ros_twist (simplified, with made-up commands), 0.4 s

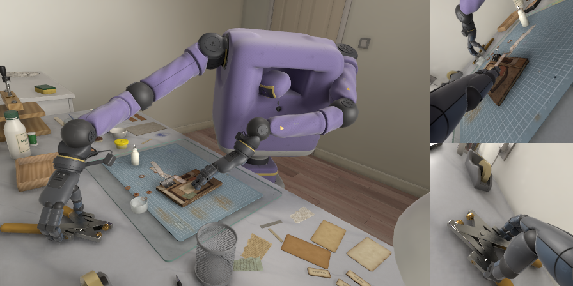R 589 -610 15, 0 0 -100, 96 -28 0, 63, tips 17 1 106, 26 79 107, 7 79 107. L 417 -234 6, 1 -1 -100, -39 92 -2, 25, tips 51 -88 63, 26 -129 85, 7 -129 85. Camera 1086 -365 433, -91 14 -39, 12 99 7

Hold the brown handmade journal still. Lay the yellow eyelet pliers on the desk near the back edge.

right_twist: {linear: {x: 0.000, y: 0.000, z: 0.000}, angular: {x: 0.00, y: 0.00, z: 0.00}}
right_gripper: {position: 0.078}
right_thumb: {thumb_x: -0.010, thumb_y: -0.073, thumb_z: -0.001}
right_index: {index_x: 0.003, index_y: 0.062, index_z: 0.003}
right_middle: {middle_x: 0.000, middle_y: 0.041, middle_z: 0.000}
left_twist: {linear: {x: 0.000, y: 0.000, z: 0.000}, angular: {x: 0.00, y: 0.00, z: 0.00}}
left_gripper: {position: 0.022}
left_thumb: {thumb_x: 0.000, thumb_y: 0.000, thumb_z: 0.000}
left_index: {index_x: 0.000, index_y: 0.000, index_z: 0.000}
left_middle: {middle_x: 0.000, middle_y: 0.000, middle_z: 0.000}
